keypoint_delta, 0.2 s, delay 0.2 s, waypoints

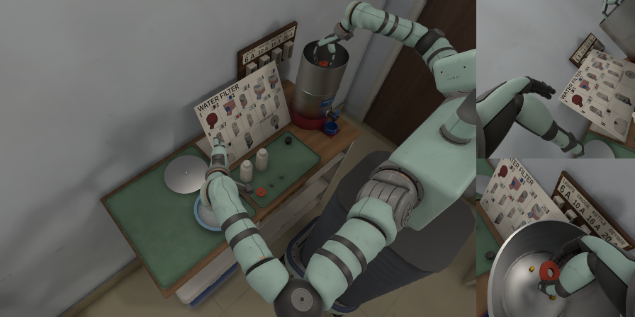R 335 750 951, 7 95 -31, -85 22 48, 32, tips 13 15 104, 18 60 105, 3 61 105. L -50 734 489, -5 87 49, 11 49 -86, 81, tips 13 11 103, 18 -89 104, 4 -89 105. Base. Camera 1870, 0 83 55, 100 0 0

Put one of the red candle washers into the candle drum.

R474568485487505514510497497t501509498i500495499m500496499 L500500500500501500500501500t500500500i500500500m499501500 B500500500
